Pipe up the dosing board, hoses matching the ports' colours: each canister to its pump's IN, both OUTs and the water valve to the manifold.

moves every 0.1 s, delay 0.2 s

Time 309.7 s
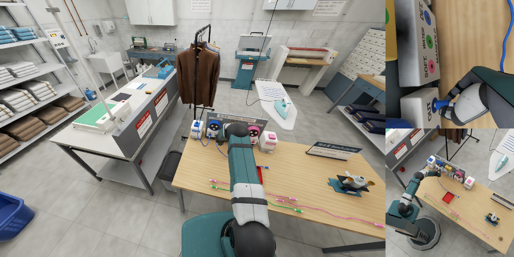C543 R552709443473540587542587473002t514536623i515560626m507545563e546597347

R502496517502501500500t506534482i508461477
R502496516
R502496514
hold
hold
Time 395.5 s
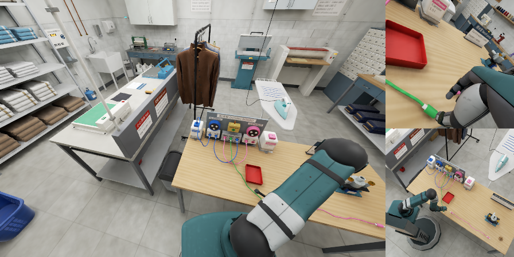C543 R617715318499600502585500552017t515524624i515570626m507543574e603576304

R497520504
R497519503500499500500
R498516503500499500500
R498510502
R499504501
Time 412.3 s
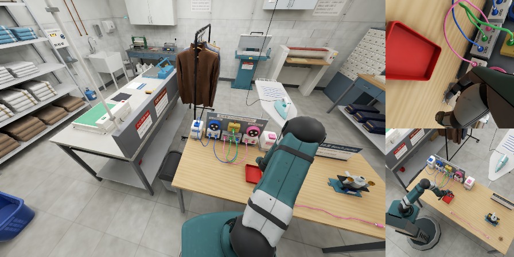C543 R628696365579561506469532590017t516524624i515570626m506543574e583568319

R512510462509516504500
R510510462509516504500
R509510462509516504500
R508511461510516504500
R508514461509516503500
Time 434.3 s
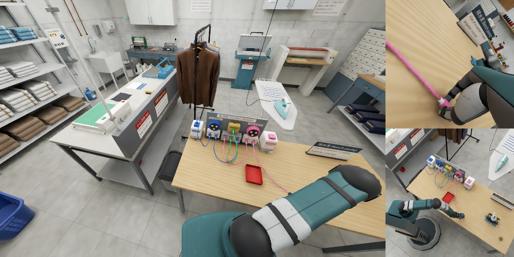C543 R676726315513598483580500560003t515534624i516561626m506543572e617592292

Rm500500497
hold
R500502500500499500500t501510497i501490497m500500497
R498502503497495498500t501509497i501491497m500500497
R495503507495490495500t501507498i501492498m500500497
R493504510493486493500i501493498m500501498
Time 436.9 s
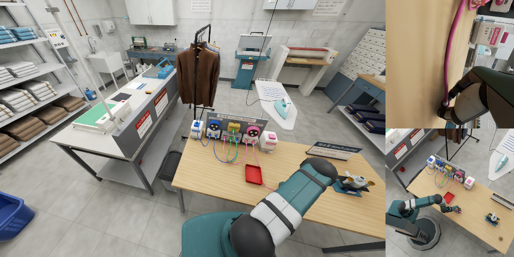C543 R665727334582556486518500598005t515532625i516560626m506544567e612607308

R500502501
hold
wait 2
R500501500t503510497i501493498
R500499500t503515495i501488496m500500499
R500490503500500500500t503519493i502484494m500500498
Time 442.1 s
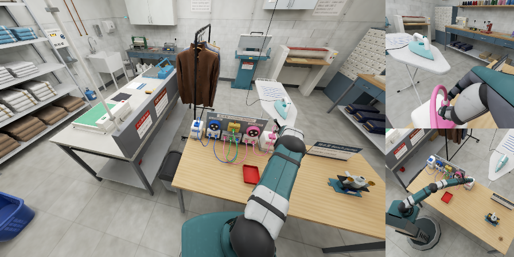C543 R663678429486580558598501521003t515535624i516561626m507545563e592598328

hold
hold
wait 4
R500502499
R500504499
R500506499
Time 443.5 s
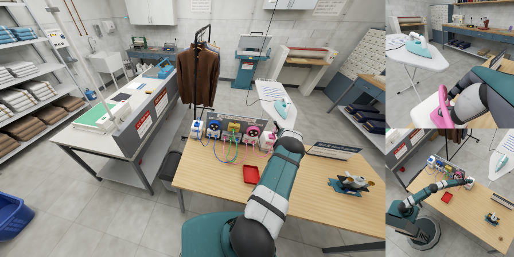C543 R663681429486578561598503518003t515535624i516561626m507545562e593600328

R500503500t504528488i505472487
R499504500t504531486i506469485
R499504500t504533484i506467483
R499506500
R499509500
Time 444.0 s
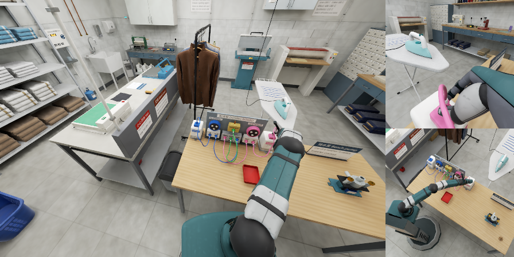C543 R663681429486578561598503518003t516535624i516560626m507545562e593600328

R498510500
R498511500
hold
hold
hold
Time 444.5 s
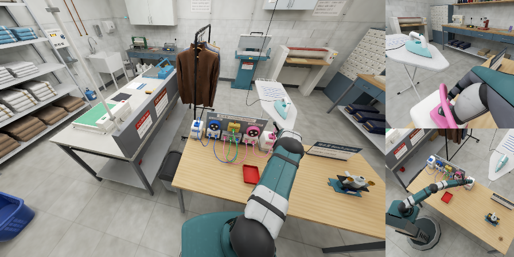C543 R663682429487578561598502518002t516536624i516560626m507545562e593601329

hold
R497511499t505535482i508464480
R496515499t505536481i508463479
R495519499
R494522500498499501500t504536481
R493525499
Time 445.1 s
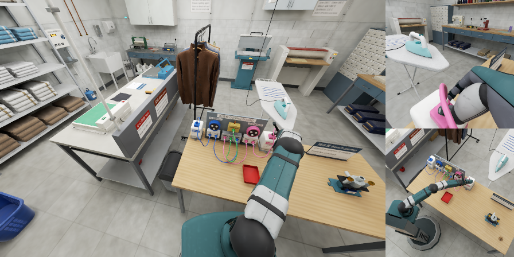C543 R662683429487578562598502518002t517536624i516560626m507545562e593601329

R493526499
R494522499
hold
hold
hold
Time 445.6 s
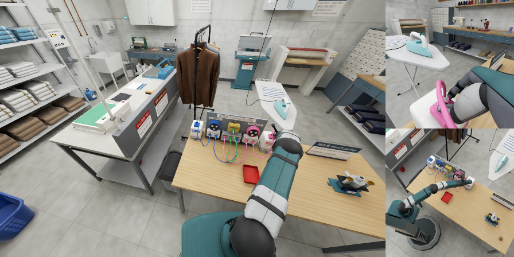C543 R662685429488577562598500519001t520538623i516563626m507545562e593602330

R498510500t499528487i506465483
R501500500t498521491i505472488
R502497500498501502500t497515495i503478492
R501497499t498512496i503482494
R500497499t498508497i502487496
Rt499508497i502488496
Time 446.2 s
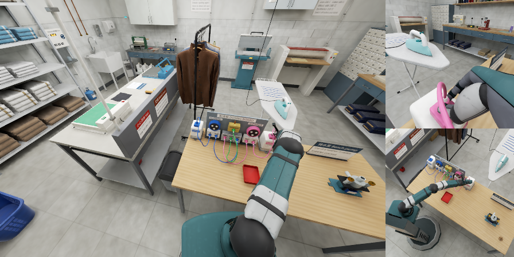C543 R662684428486579560598502519002t518537624i515562626m507545562e593601328

Rt499508498i502488497
R500498499t500507498i502489497
R500500499t500506498i502490497
Rm500500501
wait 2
R500500499
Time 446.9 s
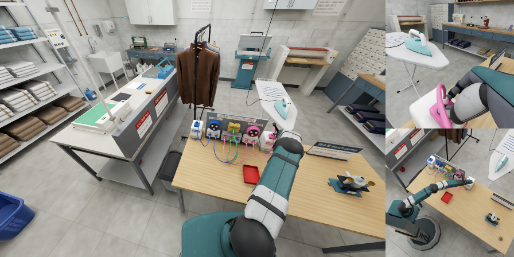C543 R662684428486579560598503519004t518535624i516562626m507545563e593601328

hold
Ri501491498
hold
Rt500507498i501492498
Rt500503499i500496499
R500499499t500499500i500500499
R501493496t500498500i500502500
R502486491500501500500t500496500i500504500
R503477485500502500500t499488500i500511500m500499503
R503470481500502500500t498489500i500509499m500498504
R502462477500502500500t498492500i500505499m500500506
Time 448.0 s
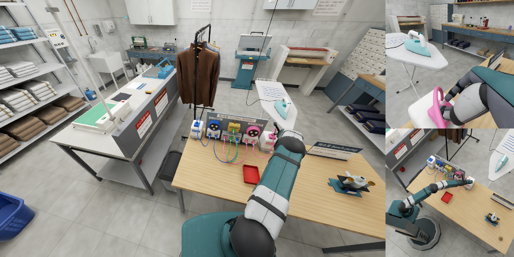C543 R663680426487578561598503518009t518531624i516566626m507545563e593595327

R500457473500503500500t498497500m500500506
R500459465500503500500m500500506
R500466457499504500500i500499500
R499475450499505500500m500500503
R497483447500505501500
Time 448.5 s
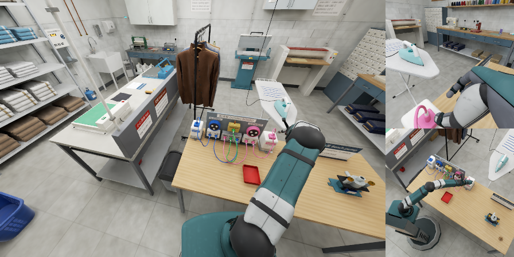C543 R664662413490578562599502513022t516521624i516573625m507544572e590576319

R494489444500506501500
R492492444499506500500
R490494444499505500500
R487496444499505500500
R483498445499506501500
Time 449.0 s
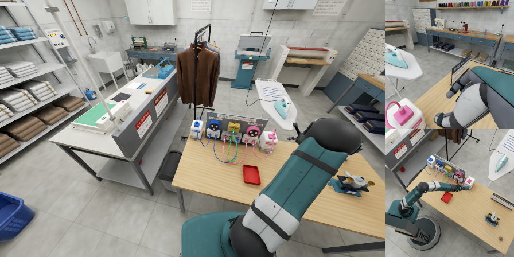C543 R661652383497578562600502503022t516521624i516572625m507544574e583554301

R481499446500506501500
R480499449500505500500
R480500454499504500500
R482501462499504501500
R485502471500503501500
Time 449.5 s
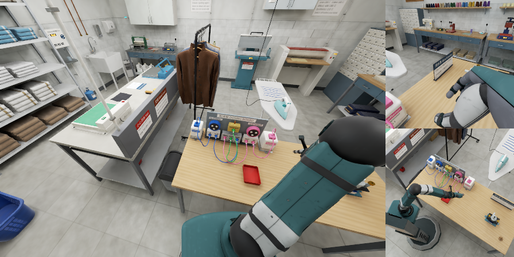C543 R652650356503578562600502493022t516521624i516572625m507544574e575543288

R491502482500502500500
R496502492
hold
hold
hold
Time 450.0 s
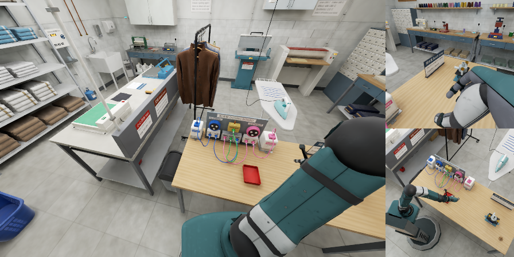C543 R647651346505578562599502489022t516521624i516572625m507544574e571540284

hold
hold
hold
hold
hold
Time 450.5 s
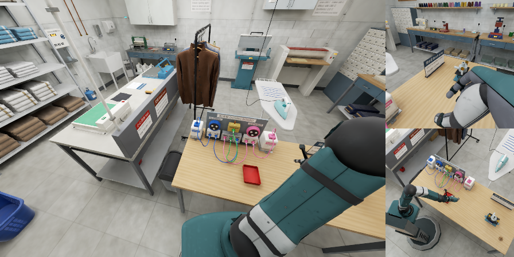C543 R647651346505578562599503489022t516521624i516572625m507544574e571540284

hold
hold
hold
hold
hold
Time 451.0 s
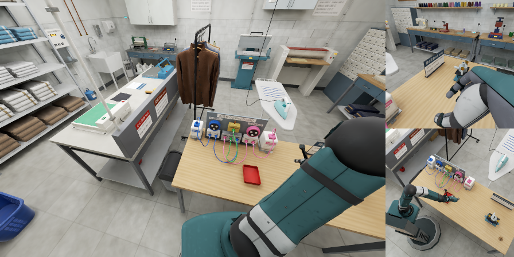C543 R647651346505578562599503489022t516521624i516572625m507544574e571540284

done
